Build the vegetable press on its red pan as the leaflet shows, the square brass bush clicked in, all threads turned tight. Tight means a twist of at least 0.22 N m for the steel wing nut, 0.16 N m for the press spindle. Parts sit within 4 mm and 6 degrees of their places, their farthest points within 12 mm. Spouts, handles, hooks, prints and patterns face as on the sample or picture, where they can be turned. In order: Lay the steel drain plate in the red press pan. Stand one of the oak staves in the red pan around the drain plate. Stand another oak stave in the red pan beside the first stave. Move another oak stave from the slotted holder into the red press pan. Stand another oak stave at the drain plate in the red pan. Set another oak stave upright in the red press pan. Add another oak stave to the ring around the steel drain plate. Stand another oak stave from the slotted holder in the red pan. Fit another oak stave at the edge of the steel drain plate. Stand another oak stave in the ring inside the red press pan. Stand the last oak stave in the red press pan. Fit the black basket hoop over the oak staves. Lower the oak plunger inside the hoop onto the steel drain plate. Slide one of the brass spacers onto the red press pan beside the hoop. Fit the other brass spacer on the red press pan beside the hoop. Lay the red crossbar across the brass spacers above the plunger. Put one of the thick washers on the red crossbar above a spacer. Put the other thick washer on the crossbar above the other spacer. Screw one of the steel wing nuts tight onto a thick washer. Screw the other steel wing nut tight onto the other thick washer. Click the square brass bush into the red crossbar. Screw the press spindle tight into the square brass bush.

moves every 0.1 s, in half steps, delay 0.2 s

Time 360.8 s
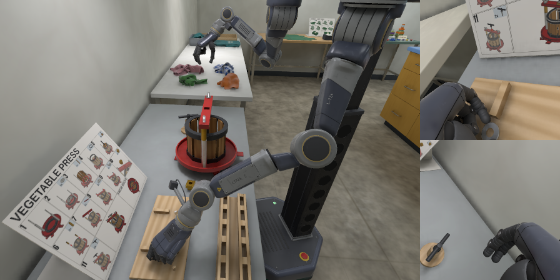C534 R494579549500600500405500469046t515516624i524577625m507577625r490540566l478539560e579574554 L468668344492599509575500566012t517473607i518436608m506456569r490460562l479460556e563583362

hold
Lm500499498r500499498l500499498
hold
hold
L503486499r500498499l500499500
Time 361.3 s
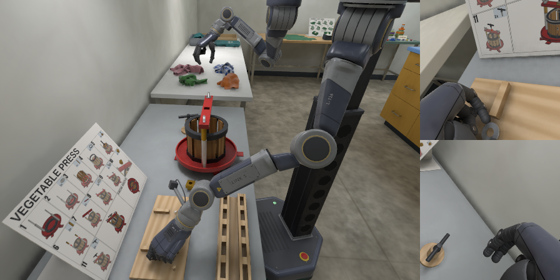C534 R494579549500600500405500469046t515516624i524577625m507577625r490540566l478539560e579574554 L468668344492599509575500566012t518472607i518435608m506456565r490460558l478460553e564583362

L502472501
L502468508500504500500
L505470518498506499500
L510462533500510500500
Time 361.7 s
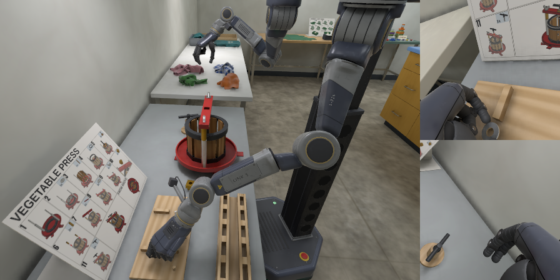C534 R494579549500600500405500469046t515516624i524577625m507577625r490540566l478539560e579574554 L468665345492599509575500566012t518472607i518435609m506455565r490458557l478459552e565584361

L511450548500514500500
L513438561500518500500e534508499
L516430570500522500500e533506498
L516428573500524500500e527506499
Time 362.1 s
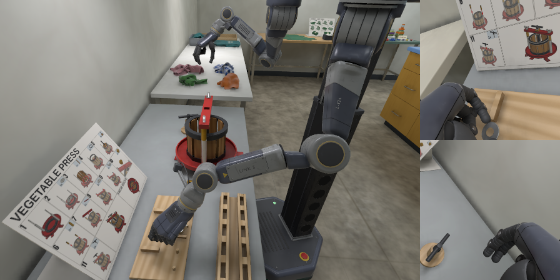C534 R494579549500600500405500469046t515516624i524577625m507577625r490540566l478539560e579574554 L471654355493599509582500558012t518472607i518435609m506455565r490458557l478459552e573586361

L518428574500524500500e520504499
L519426573501524498500
L520426571501524498500
L522428572503524499500
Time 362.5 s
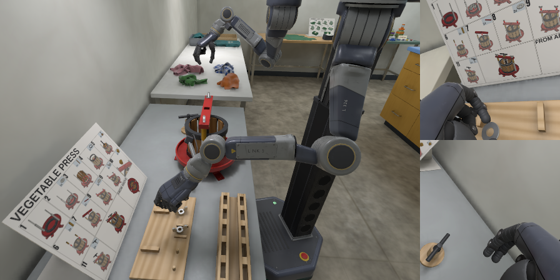C534 R494579549500600500405500469046t515516624i524577625m507577625r490540566l478539560e579574554 L474640369494599510590501544012t518472607i518435609m506455565r490458557l478459552e578587361

L524428573502522501500
L526430573500522500500e492494490
L528432574501522498500e486490486
L530434575501520498500e481490490
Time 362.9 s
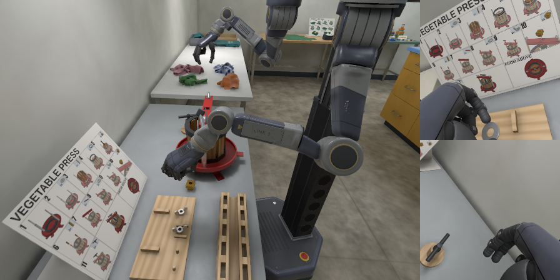C534 R494579549500600500405500469046t515516624i524577625m507577625r490540566l478539560e579574554 L478624385496599511596501528012t518472607i518435609m506455565r490458557l478459552e580587361

L531434576500518500500e473490494
L532436579500518500500
L530438578501518498500
L530442575501516498500
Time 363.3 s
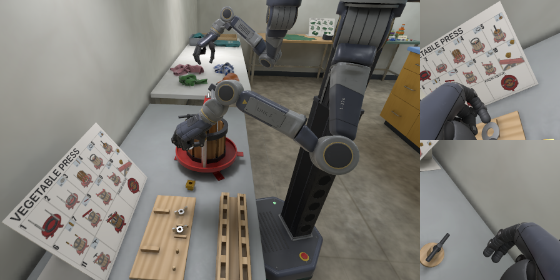C534 R494579549500600500405500469046t515516624i524577625m507577625r490540566l478539560e579574554 L485609402498599511599501514012t518472607i518435609m506455565r490458557l478459552e576585359

L529446572500516500500
L526450565500514500500e447480504
L523456556502512501500e449480505
L521462548503510499500e456484509
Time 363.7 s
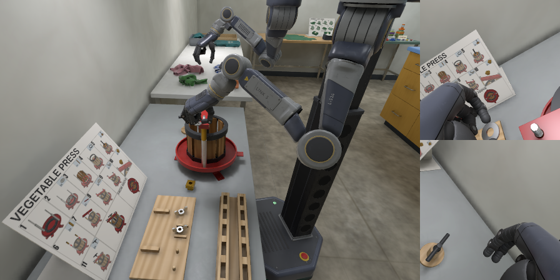C534 R494579549500600500405500469046t515516624i524577625m507577625r490540566l478539560e579574554 L491597418500599511600500501012t518472607i518435609m506455565r490458557l478459552e566583360

L519470541501508498500e462486511
L513482528500506500500
L508492517500504500500
L506504506
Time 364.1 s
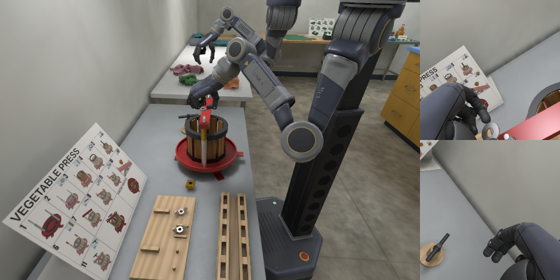C534 R494579549500600500405500469046t515516624i524577625m507577625r490540566l478539560e579574554 L495590429501599512600500494012t518472607i518435609m506455565r490458557l478459552e556579362

L504510501
L502508497
hold
L503500499
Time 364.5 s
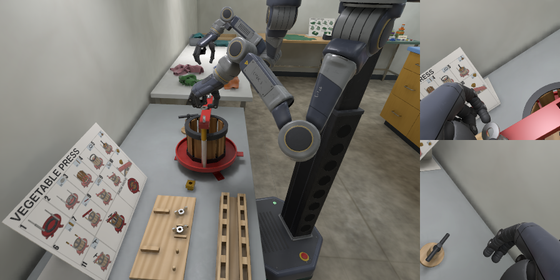C534 R494579549500600500405500469046t515516624i524577625m507577625r490540566l478539560e579574554 L495591430501599512600500493012t518472607i518435609m506455565r490458557l478459552e555579363

hold
L503500499
L503502499
L503504499
L502512497
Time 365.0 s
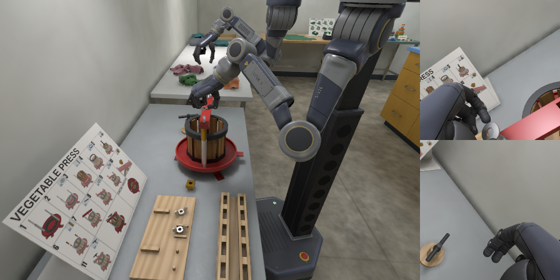C534 R494579549500600500405500469046t515516624i524577625m507577625r490540566l478539560e579574554 L495591430501599512600500493012t518472607i518435609m506455565r490458557l478459552e555579363

L502518497
L502520497
L503520499
L503522499t500498499i500506497
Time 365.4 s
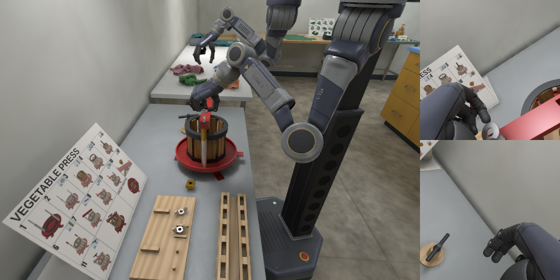C534 R494579549500600500405500469046t515516624i524577625m507577625r490540566l478539560e579574554 L495594430501599512600500493012t518472607i518435609m506455565r490458557l478459552e557581363

L501522498
L503522499
L504522498
L504522498e514504497
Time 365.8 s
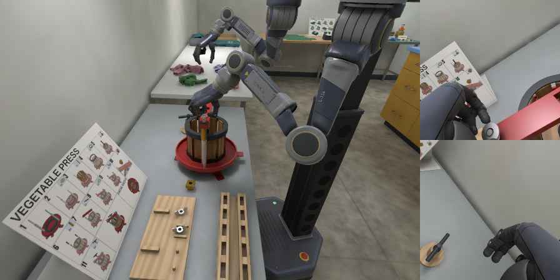C534 R494579549500600500405500469046t515516624i524577625m507577625r490540566l478539560e579574554 L495599430501599512600500493012t518473607i517435608m506455565r490458557l478459552e561583363

L503520499
L501510498
hold
hold
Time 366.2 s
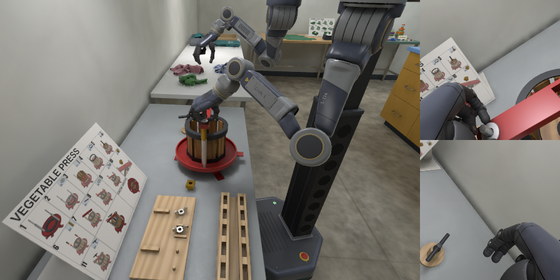C534 R494579549500600500405500469046t515516624i524577625m507577625r490540566l478539560e579574554 L495604430501599512600500493012t518473607i517436608m506455565r490458557l478459552e564584363

hold
hold
L502500497
hold
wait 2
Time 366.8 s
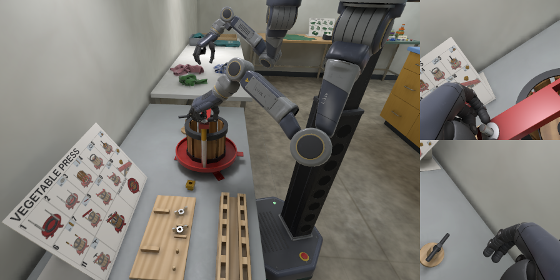C534 R494579549500600500405500469046t515516624i524577625m507577625r490540566l478539560e579574554 L495604430501599512600500493012t518473607i517436608m506455565r490458557l478459552e564584363

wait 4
Li501503499
L504498498t500499500i500501500
Lt500501500i500499500
L501494498t500503500i500497500
L501482498t499504500i499496500
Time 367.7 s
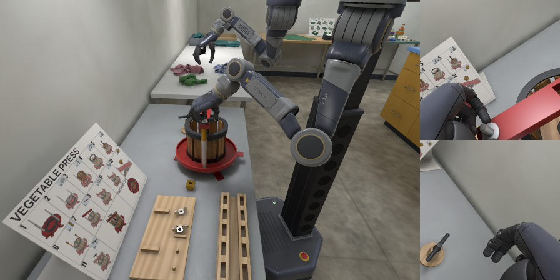C534 R494579549500600500405500469046t515516624i524577625m507577625r490540566l478539560e579574554 L496604430501599512600500493012t518473607i518435608m506455565r490458557l478459552e564584363

L503468499t499505500i499494500m500501504r500502502l500500502
L504452498m500501506r500501504l500500503
L503442499t500501499m500500506l501502505
L501450498m500500505r500500502l500501503
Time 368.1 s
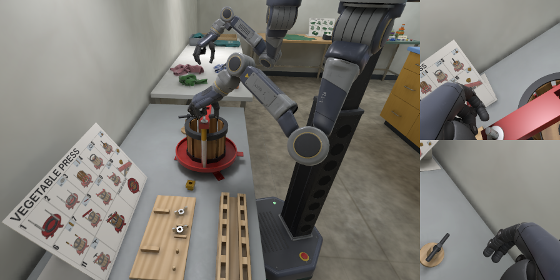C534 R494579549500600500405500469046t515516624i524577625m507577625r490540566l478539560e579574554 L495599430501599512600500493019t517477607i517430608m506456567r490459558l478459553e562583363

L501464498m500500504r500500502
L504480498r500500502l500500502
hold
Lr500500502
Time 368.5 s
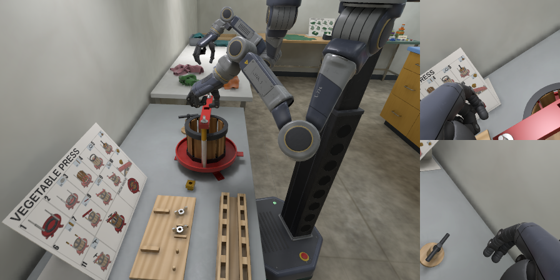C534 R494579549500600500405500469046t515516624i524577625m507577625r490540566l478539560e579574554 L495589430501599512600500493020t517478606i517429608m506456573r490459562l478460557e555579363

Lr500500502
L501500498
Lt500502504i499496505r500500502
Lt500511513i498486514r500501501
Lt502523517i498474516l501501501
Lt498530512i500472509
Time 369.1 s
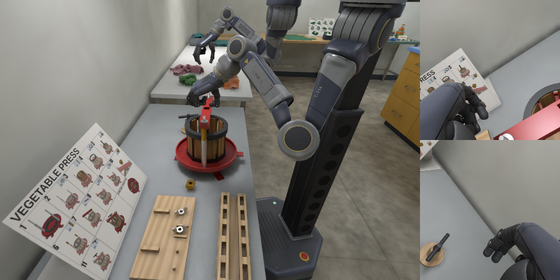C534 R494579549500600500405500469046t515516624i524577625m507577625r490540566l478539560e579574554 L495589430501599512600500493023t517479608i516426611m506456574r490459565l478460559e554579363

Lt499524505
Lt497512500i501492499
Lt498505499
Lt499502499i500499500
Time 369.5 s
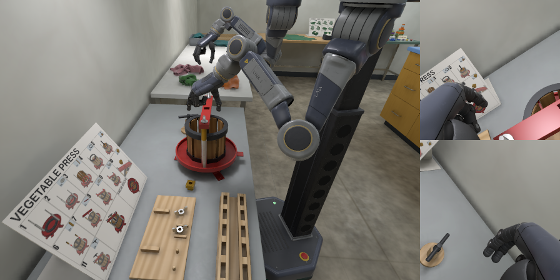C534 R494579549500600500405500469046t515516624i524577625m507577625r490540566l478539560e579574554 L495589430501599512600500493066t516507624i515397624m506456574r490460566l479461560e554579363

hold
hold
hold
hold
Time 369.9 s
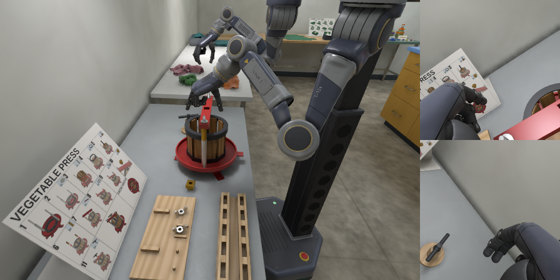C534 R494579549500600500405500469046t515516624i524577625m507577625r490540566l478539560e579574554 L495589430501599512600500493072t515512623i515394624m506456574r490460566l479461560e554579363

L498508484499504502500t500486502i500513502e512500486
L492518468499508502500t500482502i500517502
L484530448499510502500t500483501i500515501
L478544435499514502500t500488500i500511500
L474554427497518501500t500487500i500511500
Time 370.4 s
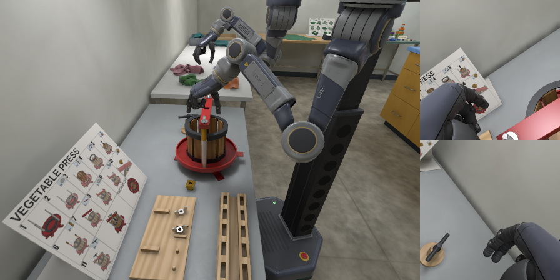C534 R494579549500600500405500469046t515516624i524577625m507577625r490540566l478539560e579574554 L494591427501599511600500490056t515502624i515405626m506456574r490460566l479461560e557579361

L473560425497522501500t500484500i500511500e552500472
L472566426496524502500i500511500e544496474
L473572432496524502500t500498500i500504500e533496479
L475578440496526502500t500498499i500506499m500500499r500500499l500500499e523494484
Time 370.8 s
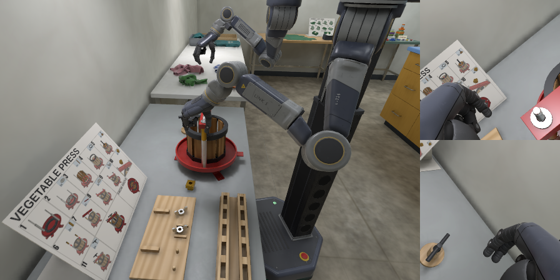C534 R494579549500600500405500469046t515516624i524577625m507577625r490540566l478539560e579574554 L488604410502600509597500475029t515483625i515421626m506456574r490460566l479461560e572581354

L478584447495530504500t500501500i500504500m500500501r499500500l499500500e512492486
L480586451495530504500t500497500i500505500l500500501
L484584451495530504500t500497500m500500501r500500501l500500501
L488576453497528505500t500498500l501500500
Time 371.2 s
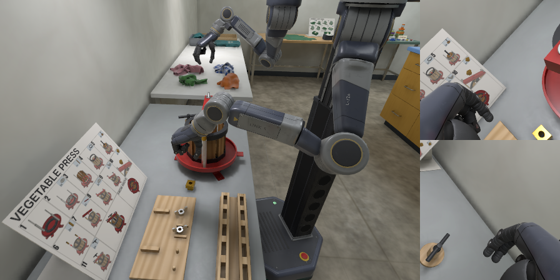C534 R494579549500600500405500469046t515516624i524577625m507577625r490540566l478539560e579574554 L482620399502600506591501458023t515480624i515427625m506456573r490460565l479461559e574580351

L489570455498524503500t500493499i500507499m500500497r500499498l500500498
L493562457496522502500t500499500i500502500m500500499r500499500l500500499
L494556462496520502500t500495499i500505499m500500499r500500499l500500499
L495550468496516502500t500502500i500497500m500500502r500500501l500500501
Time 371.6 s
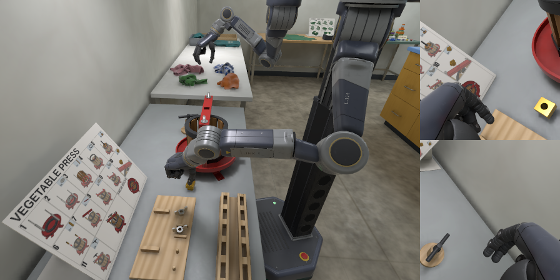C534 R494579549500600500405500469046t515516624i524577625m507577625r490540566l478539560e579574554 L479637388501600503581501441018t515477624i515431625m506456574r490460566l479461559e572578350

L497544472499512502500
L499538480499510502500t500502501r500500501
L500532486
L501524491497504501500
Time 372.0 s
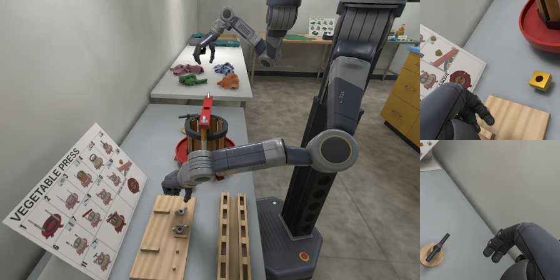C534 R494579549500600500405500469046t515516624i524577625m507577625r490540566l478539560e579574554 L477649381500600501573500431016t515475624i516432625m506456574r490459566l478461559e568578352

L502516497e490496501
hold
hold
L501498498
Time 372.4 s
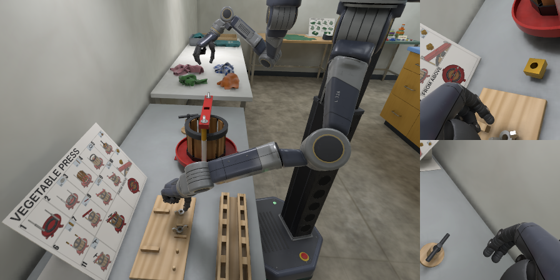C534 R494579549500600500405500469046t515516624i524577625m507577625r490540566l478539560e579574554 L477655379500600500570500429017t515476624i516431625m506456574r490460566l478461560e566578353

hold
L503502499
L502516501
L500530500
L500536500
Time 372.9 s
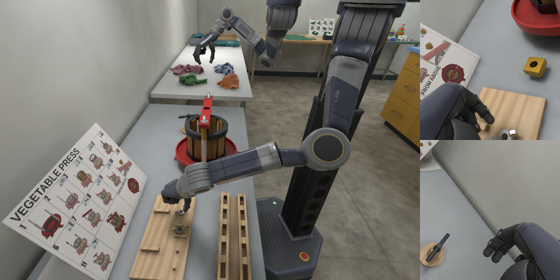C534 R494579549500600500405500469046t515516624i524577625m507577625r490540566l478539560e579574554 L477655379500600500570500429017t515476624i516431625m506456574r490460566l478461560e565579354

L502534501t500495500i500503500
L503522499t500494500
L501508498i500504500
L501502498t500495500i500504500
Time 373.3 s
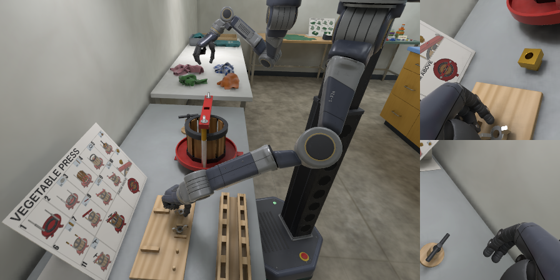C534 R494579549500600500405500469046t515516624i524577625m507577625r490540566l478539560e579574554 L477662379500600500570500429017t515475624i516431625m506456574r490460566l478461560e563580357

Lt500496500
L503500499t500496500i500504500
Lt500497499i500503499
L503502499t501492498i501508498m500500498r500500498l501500498
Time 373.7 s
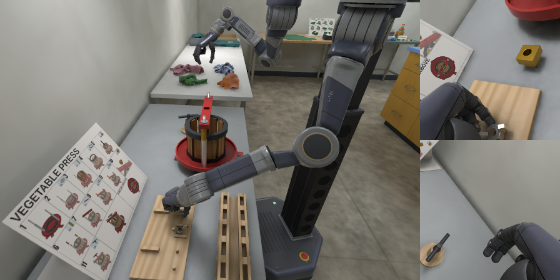C534 R494579549500600500405500469046t515516624i524577625m507577625r490540566l478539560e579574554 L477664379500600500570500429009t515469625i516435625m506456574r490460566l478461560e562580358

Lt501487496i502513496m500500497r500500497
Lt501486495l501499497
Lt501485495i501513496m500500497r500500497
L502498501m500500497r500500497l501500497
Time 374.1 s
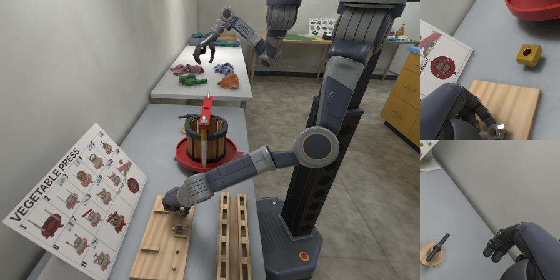C534 R494579549500600500405500469046t515516624i524577625m507577625r490540566l478539560e579574554 L477664379500600500570500429007t515468625i516436625m506456573r490460565l479461558e562580358

L502484501m500500497l500500498
L502468501i502513496m500500497r500500497l500500498
L502466504m500500497l500500498
L501472513502502501500
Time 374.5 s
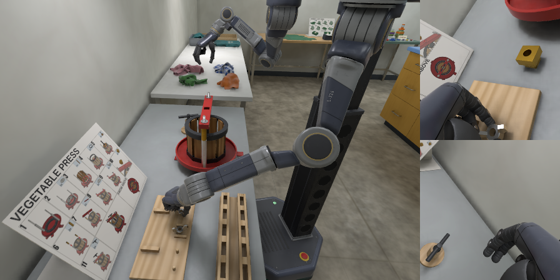C534 R494579549500600500405500469046t515516624i524577625m507577625r490540566l478539560e579574554 L477663379500600500570500429006t515468624i515436625m507456569r490460561l479460555e563580357

L501466532502506501500t502486496m500500497r500499497l500499498e499492487
L500452550500510500500
L499440567500512500500
L498432575500514500500m500499498r499499499l500499499
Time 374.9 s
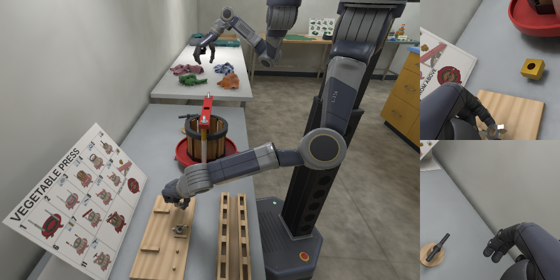C534 R494579549500600500405500469046t515516624i524577625m507577625r490540566l478539560e579574554 L476656382499600500569501427006t515468624i515437625m507456566r490459559l479460553e565579355

L499428578500516500500
L500428579500518500500e464476496
L499428578501520498500m500500499r500499499e458472499
L498428580501520498500e452472504
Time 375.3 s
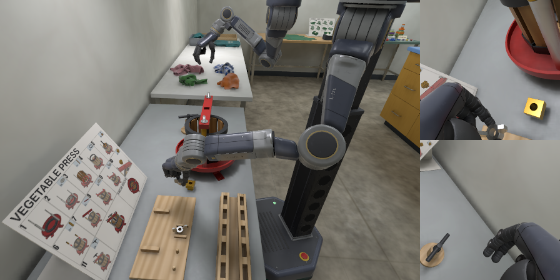C534 R494579549500600500405500469046t515516624i524577625m507577625r490540566l478539560e579574554 L476642398500600500561500421007t515468624i515437625m507455564r490458557l478459552e562576353

L496428579502520501500e448472509
L498428580502522501500e445468514
L502430580500526500500
L504430582500528500500
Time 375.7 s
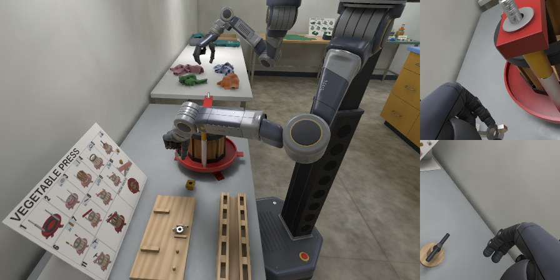C534 R494579549500600500405500469046t515516624i524577625m507577625r490540566l478539560e579574554 L475626416500600500548500412007t515468624i515437625m507455563r490457556l478459551e552570353

L508434582503528499500
L514438584502530501500
L522442586500534500500e446464541
L529444586500534500500e448462547
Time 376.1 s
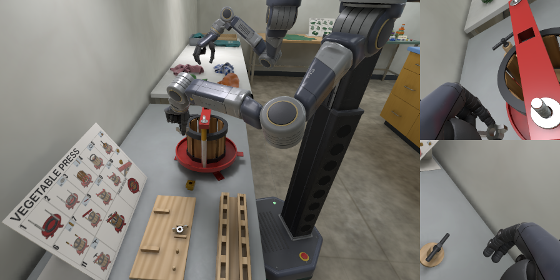C534 R494579549500600500405500469046t515516624i524577625m507577625r490540566l478539560e579574554 L475611434500600500529500404007t515468624i515437625m507455563r490457556l478459551e540563359

L535450585500534500500e454468551
L539454586502536501500e461474556
L541458582503534499500e466478559
L544462579501532498500e470476560
